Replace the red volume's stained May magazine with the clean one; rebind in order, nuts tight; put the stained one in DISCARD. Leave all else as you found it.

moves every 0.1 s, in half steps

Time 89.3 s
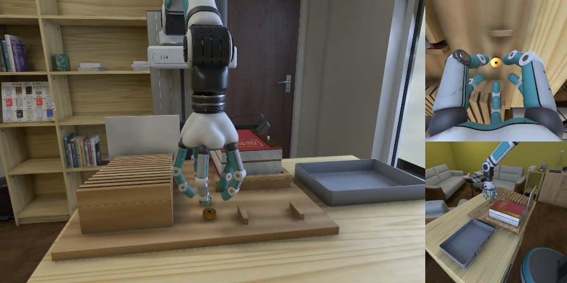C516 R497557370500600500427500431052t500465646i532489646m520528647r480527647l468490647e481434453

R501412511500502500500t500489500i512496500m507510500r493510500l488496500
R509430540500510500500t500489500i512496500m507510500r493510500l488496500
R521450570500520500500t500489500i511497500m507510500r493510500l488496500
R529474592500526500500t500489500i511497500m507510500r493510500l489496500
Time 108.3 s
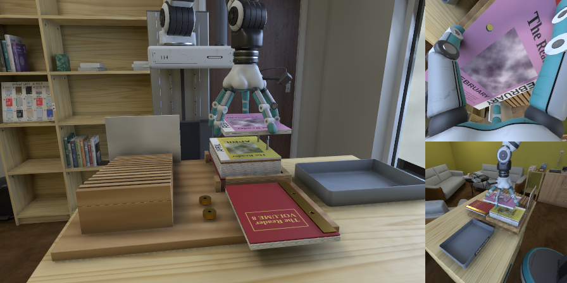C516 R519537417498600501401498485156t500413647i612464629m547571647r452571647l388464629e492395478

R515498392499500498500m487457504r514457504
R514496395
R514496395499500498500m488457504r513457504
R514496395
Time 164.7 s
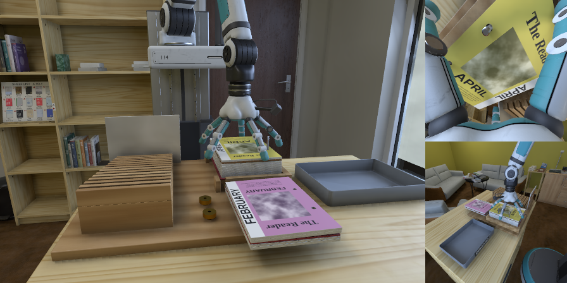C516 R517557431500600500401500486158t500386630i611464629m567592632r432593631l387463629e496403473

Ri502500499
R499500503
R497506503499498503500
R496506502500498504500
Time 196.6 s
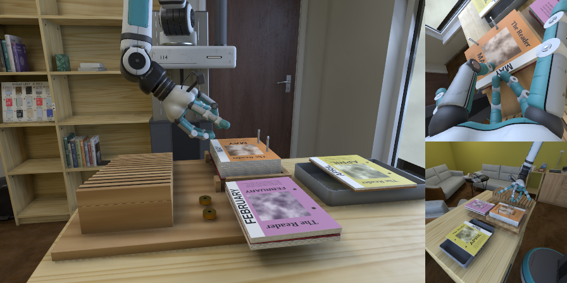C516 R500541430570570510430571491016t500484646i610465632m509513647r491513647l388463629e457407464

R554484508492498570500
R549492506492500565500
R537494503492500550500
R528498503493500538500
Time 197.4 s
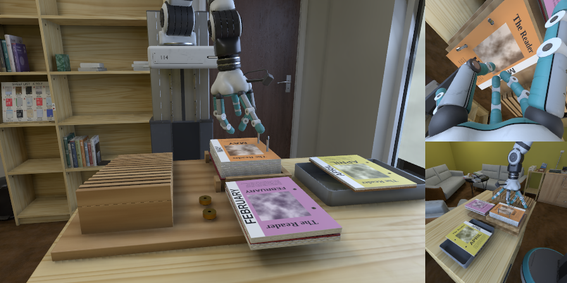C516 R515540431508600501401508486016t500484646i611464631m509513647r491513647l388463629e487392480

R520500504495502528500
R507498501498500514500
R498496501500500504500
hold
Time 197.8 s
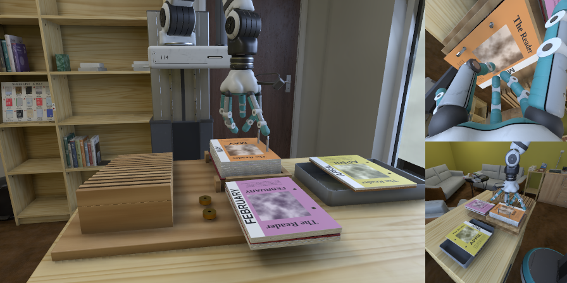C516 R517540431498600500401498486016t500484646i611464631m509513647r491513647l388463629e493393482

R496498502
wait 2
Rt500487504m508510504r492510504
Rt500454507m527537507r473537507
Rt500424496i502499498m548565495r453565495l500500499
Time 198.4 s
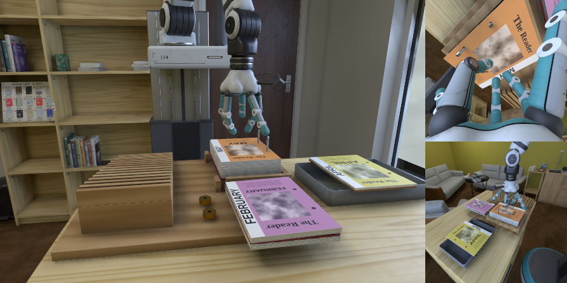C516 R517540431498600500401498486028t500477649i611464631m513518649r487518649l388463629e493393482

Rt500420481m550569481r449570479
Rt500443475m537551474r463551474
Rt500473482i501499498
Rt500489491
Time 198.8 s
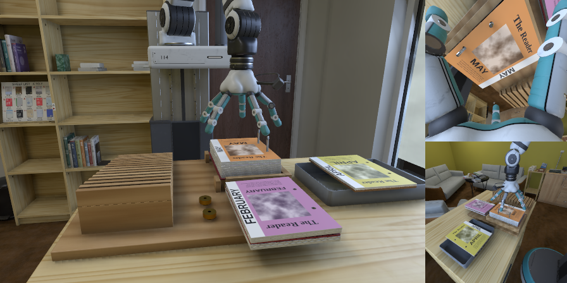C516 R517540431498600500401498486158t500392635i611464631m567592633r433592632l389464630e493393482

hold
Rt500491493
R499498503t500498497
R517498499
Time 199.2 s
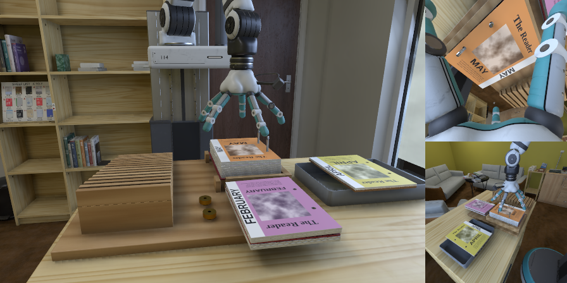C516 R517540431498600500401498486158t500383628i608464633m569595629r432593631l389464630e493393482

R542498492
R571498483
R596500478
R609498474
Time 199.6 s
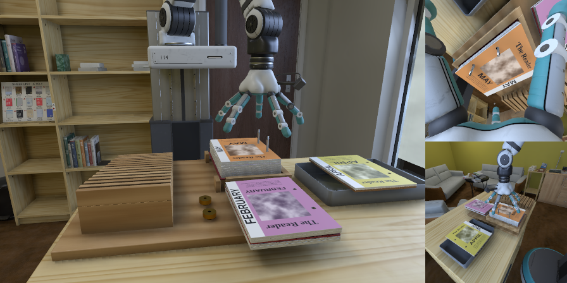C516 R532541427498600500401498486158t500383627i608464633m569595629r432593631l389464630e500397481

R612498475
R610498476
R609498474
R611496474
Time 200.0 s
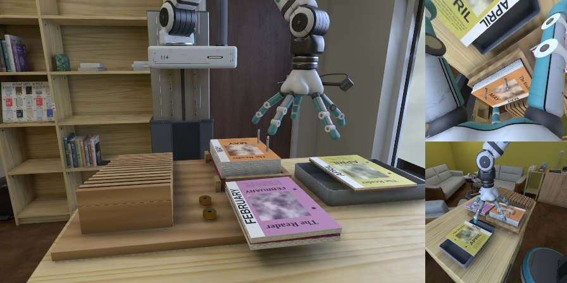C516 R557541422497600500401497486158t500383627i608464633m569595629r432593631l389464630e512407479

R610498476
R604508477
R591520478
R570540484
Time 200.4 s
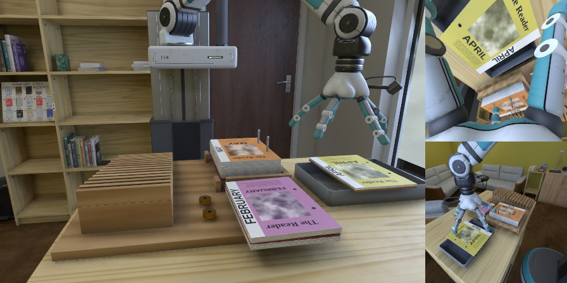C516 R580543416497600500401497486158t500383627i608464633m569595629r432593631l389464630e522423477

R544558491
R524562496
R514552498
R508532499
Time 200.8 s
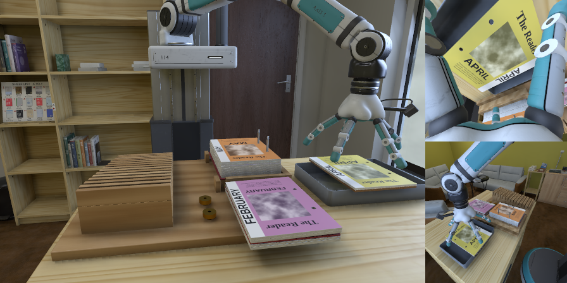C516 R587555415497600500401497486158t500383627i608464633m569595629r432593631l389464630e527439476

hold
hold
hold
hold
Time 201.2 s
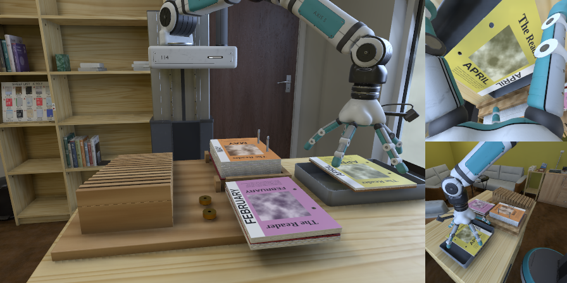C516 R588557414498600500401498486158t500383627i608464633m569595629r432593631l389464630e527441476

hold
hold
hold
R496496502
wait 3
R496512502
R496528502
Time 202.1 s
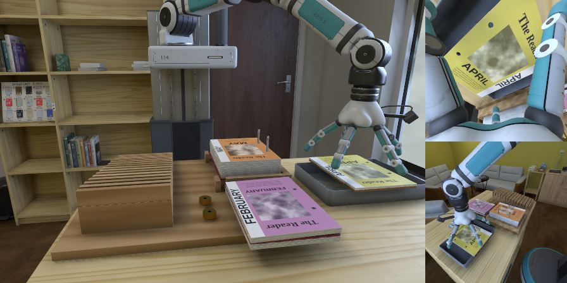C516 R588560414498600500401498486158t500383627i608464633m569595629r432593631l389464630e527441475

R496538502
R496538502
R496530502
R497522503i504499495
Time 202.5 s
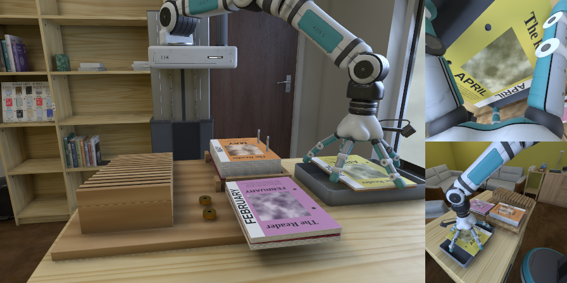C516 R588566414498600500401498486158t500383627i610464632m569595629r432593631l389464630e528448475

R497514503500498500500i503499496
Ri502499496l499499499
Ri500499497
Ri500499496
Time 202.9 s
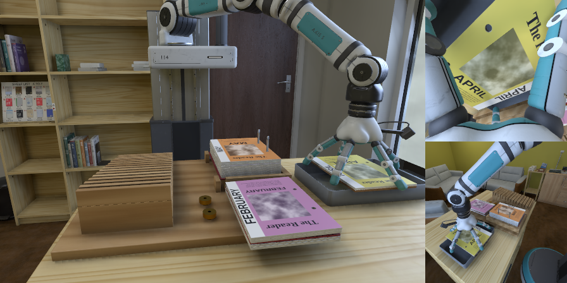C516 R588568414499600499401499485158t500383627i613464629m569595629r432593631l386463628e528449475

Ri499500500r498502498l501500501
Rt500503503i500499500m498498502r501499501
Rt500511510m493490509r506492508
Rt500521516i496501503m487483515r512484514l501500501
Rt500523516i499500501m486481515r514481515l504501504
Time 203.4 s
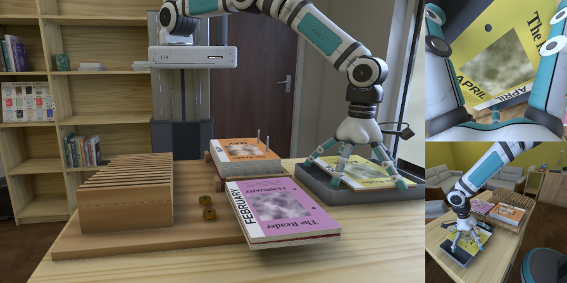C516 R588568414499600500401498485158t500394636i614463628m563587636r437587637l385463627e528449475

Rm490485510l504501504
Rm494492505l504501504
Ri499500500l501500502
R497500503t500503501i498500501m498497502r502497501l502500502
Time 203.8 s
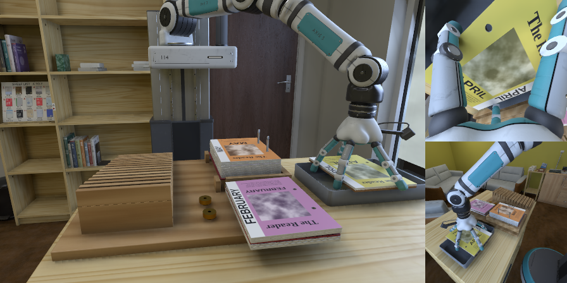C516 R588568414498600500401498485158t500407646i614463628m554576645r446575646l385463627e528449475

Rt500504501i498500502m498496502r502496501
R496500506i496500503m498495502r503496502l501500501
Rt500505502l501500501
Ri498499501m497495502r502496502
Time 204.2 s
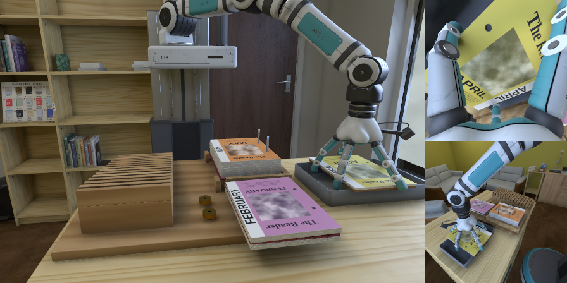C516 R588568414498600500401498485158t500408645i613463629m554575646r447574646l385463627e528449475

Rm497495502l501500501
Rt500506503i499500501l503501503
Rt500511504i497501503m495493503r504493503l504501504
Rt500516505i495502505m493490504r507489504l507502507
Rt500518505i494502505m492488505r508488505
Rt500516505i494502505l507502507
Rm493487505r506488504
Rt500514504i494501505l508502507
R495500504m494487505l509502508
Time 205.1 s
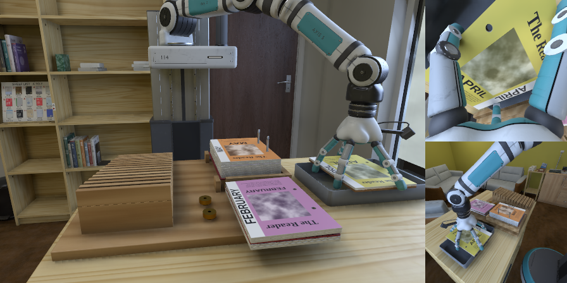C516 R588568414499600500401499485158t500411646i613464629m552573646r449573647l387464629e528449475

R495496504
R497490503
R497484503
R497480503r503489503
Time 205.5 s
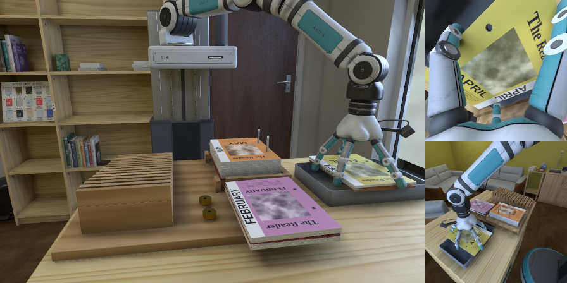C516 R588566414498600500401498485158t500411646i613464629m552573646r450572647l388464630e528448475

R497482503
R498486501
hold
hold
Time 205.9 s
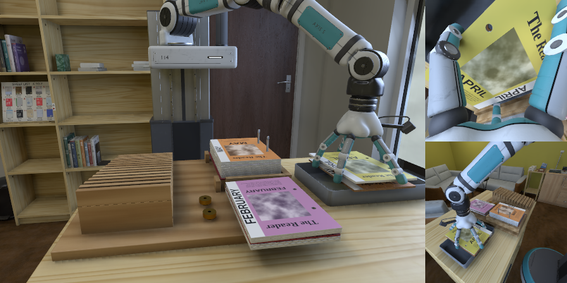C516 R588565414498600500401498485158t500411646i613464629m552574646r450572647l388464630e528446475

Rm494486505r503488504
hold
R497500503
R497504503
R497508503
R498508501m495486504
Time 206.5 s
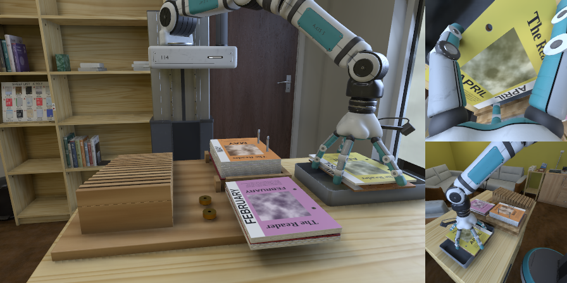C516 R588566415498600500401498485158t500411646i613464629m552573647r449572647l388464630e528447475

hold
hold
hold
R497498503t500512504m496489504r502491503
Rt500501500i496501504m503498500r496500499l505501504
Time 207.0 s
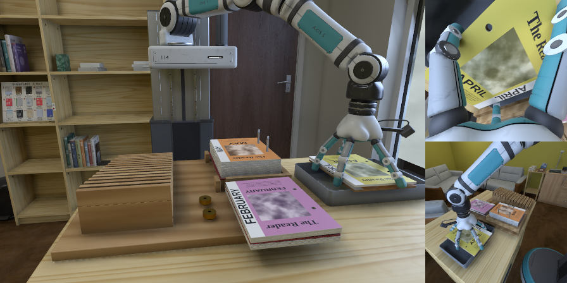C516 R588567415498600500401498485158t500410646i613464629m552573646r449573647l388464630e528448475

Rt500486492i498500501m511511492r488512491l500499499
Rt500483489i499500500m515520485r484519486l500500499
Rt500478485i500500499m514521483r485521483l499499498
Rt500484488l499499498
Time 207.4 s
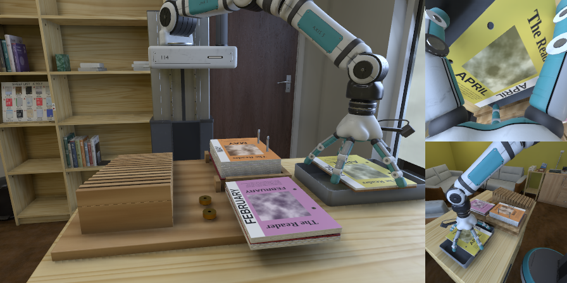C516 R588567415498600500401498485158t500390633i612464629m567592632r434591633l390464632e528447475

Rt500491493
Rt500495496l498499497
Rt500498498r499501499l497499496
R496502502l497499495
R496510502l496499494
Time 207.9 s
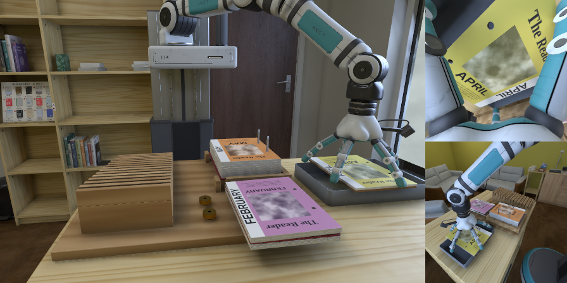C516 R588567414498600500401498485158t500383627i612464629m568593631r431595629l390464631e528448475

R497510503l496499493
R497506503i500499500l496498492
R497504503l495497490
Rl494497488
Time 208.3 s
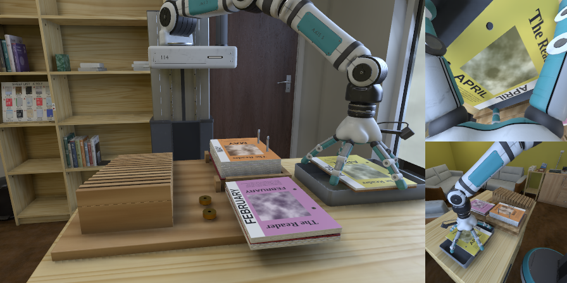C516 R588568414498600500401498485158t500383627i614463627m568593631r431596629l386463627e528449475

Rl493497487
Rt500501501m501501499r501499501l502501502
Rt500507506i498501502m497496504r504494506l504502504
R497498503500500500500t500517514i499500501m491488511r510486513
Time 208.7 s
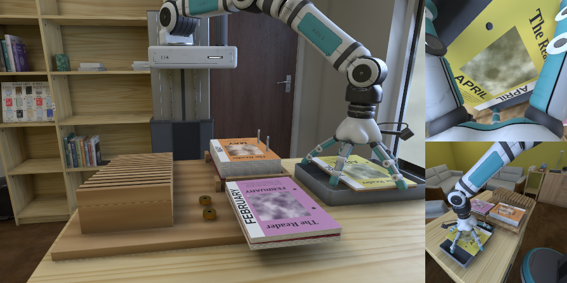C516 R588568414498600499401498485158t500385629i615463627m568593631r432594630l386463627e528449475

Rt500522516i497501504m488484514r513482515l503501503
Rt500519513i496501504m490486511r512484512l503501503
Rt500513507i499500501m492488508r509488508
Ri497500503m495493504r505494504
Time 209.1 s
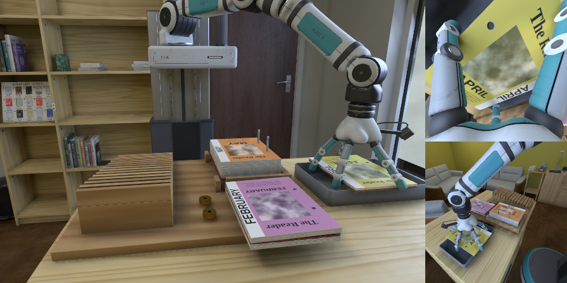C516 R588568415498600500401498486158t500407646i615463626m556577644r445576645l387464629e528449475

Rt500502501r503496502
Rt500502501i496501504r502496502
Rt500508503m496494503r504493503l501500500
Rt500515505i494502506m493490504r507490504l503501503
Rt500519505m491486505r510486505l507502506
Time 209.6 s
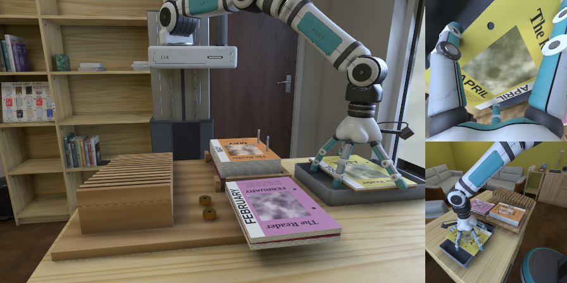C516 R588568415498600500401498486158t500409646i615463627m553574646r447574646l388464630e528449475

Rt500518505i494501506l509503508
Ri492502507r507487505l508502506
Rl507502505
R496500502
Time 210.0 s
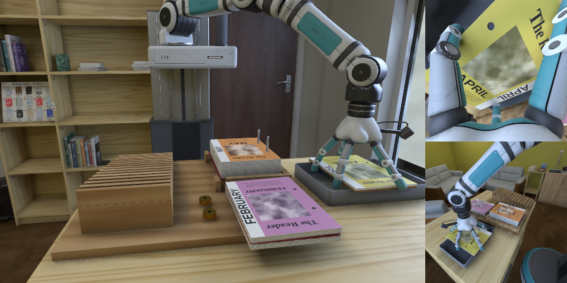C516 R588568415499600499401499486158t500411647i614464628m551573647r448574646l389465630e528448475

R496498502i494501505m495487505r505486505
R496494502
R496488502
R498482501
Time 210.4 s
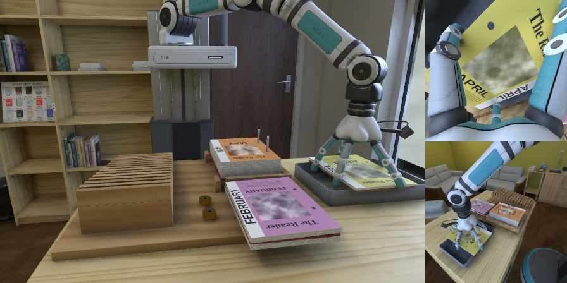C516 R588567415498600500401498486158t500411647i614464628m552573647r448574646l389465631e528447475

R498478501i494501505m496486504l506501505
R499482503
R499488503
hold
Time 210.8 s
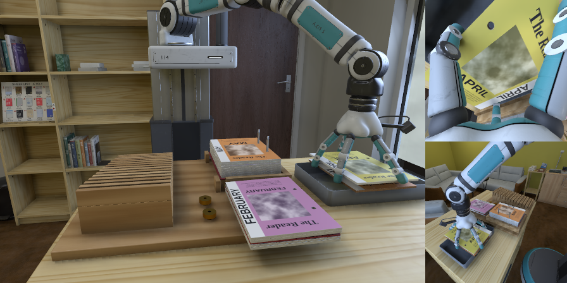C516 R588564415498600499401498486158t500411647i614464628m552573647r448574646l389465631e528445475

Rr504485505
hold
R496490502t500525506m492480506r509478506
R496478502t500534506m487473506r514471506
R496460502t500535506
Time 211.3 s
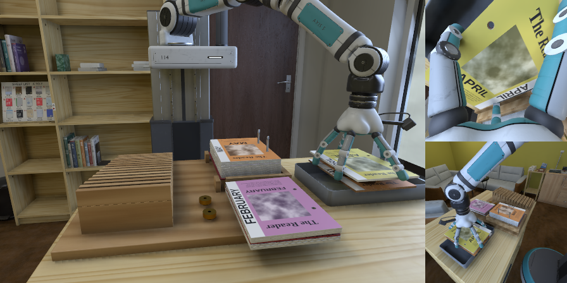C516 R588562415498600500401498485158t500411647i614463628m550571647r450572647l389464631e528444475

R496444502m488473506
R493430503m490474506r510473506
R483422506
R465424509
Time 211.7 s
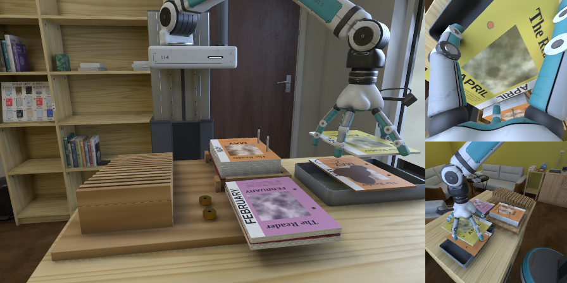C516 R585547415498600499401498485158t500411647i614463628m550571647r450572647l389464631e525432477

R441438516m491473506r509472506
R420458521
R403480524
R393494527502500499500m492472505r508471505
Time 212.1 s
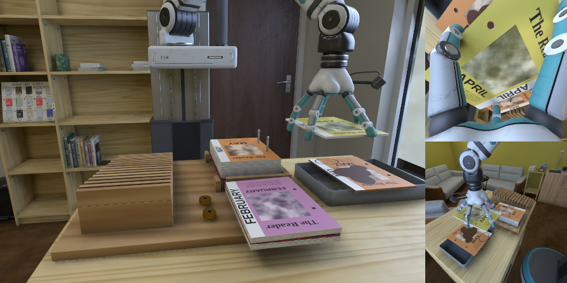C516 R567540419499600499401499485158t500411647i614463628m550571647r450572647l389464631e517414479

R392498527
R392498527500500500500
R392498529t500536506m494473505r507472505
R392498529500500500500
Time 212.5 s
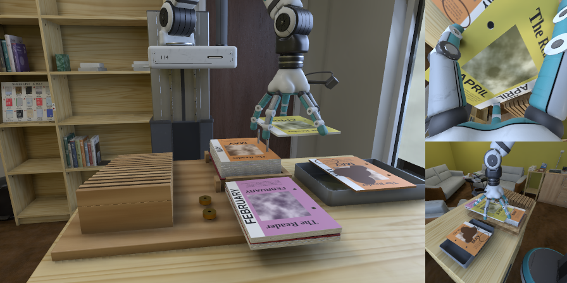C516 R547540424499600499401499485158t500411647i614463628m550571647r450571647l389464631e506402480

R392496527r506471505
R392498527
R396500528m495473505r505471505
R416512523502500499500
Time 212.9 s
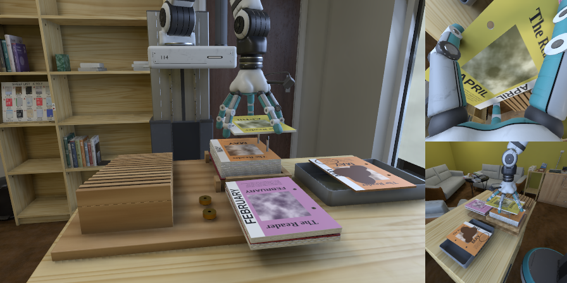C516 R521541431500600499401500485158t500411647i614463628m550571647r450571647l389464631e495394482

R449528514
R477530506m496473505r505472505
R492514501
R498500501
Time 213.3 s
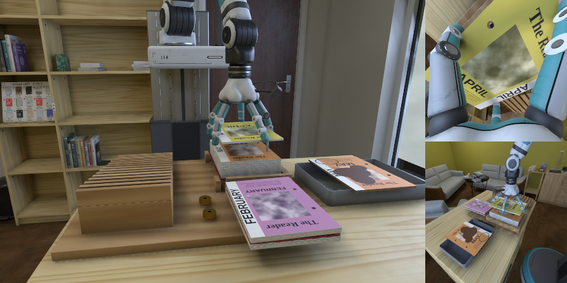C516 R516546432500600500401500485158t500411647i614463628m551571647r450571647l389464631e493395479

Rm497472505r504472505
hold
hold
R496500502498502501500r503472505
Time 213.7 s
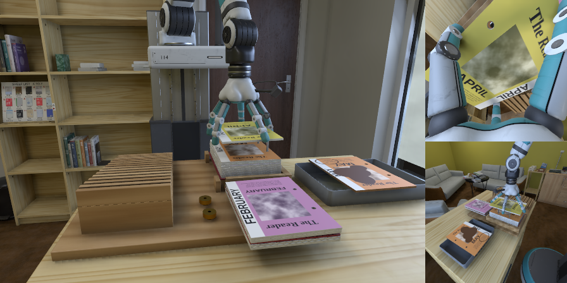C516 R516546432500600500401500485158t500411647i614463628m551571647r450571647l389464631e493395479

R496504502
R497506503498502501500t500537506m498473505r502471505
R498504501
R498504501
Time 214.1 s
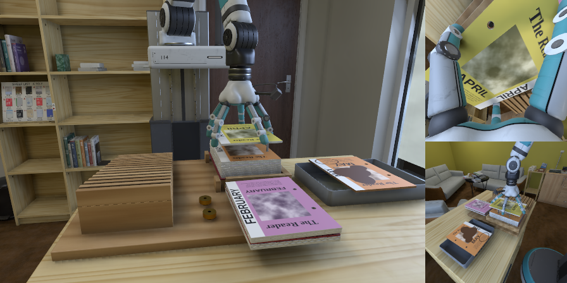C516 R516547432499600499401499487158t500411647i614463628m552571647r449571647l389464631e494396478

R498506501
R497506503
R498506501
R498508501
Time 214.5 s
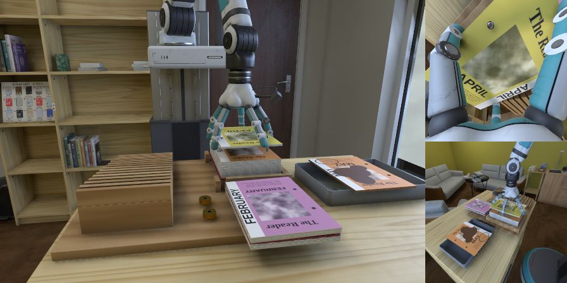C516 R516549431499600499401499487158t500411647i614463628m552571647r449571647l389464631e494397477

R496508502m499472505r502471505
R497508503
R497508503
R499508503
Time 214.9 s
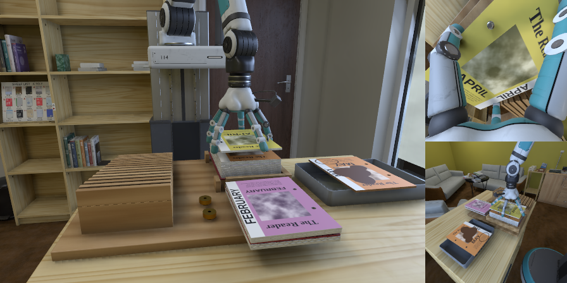C516 R516552432499600499401499487158t500411647i614463628m552571647r449571647l389464631e495399476

R498508501
R498508501m499473504r501471504
R496508502
R496508502
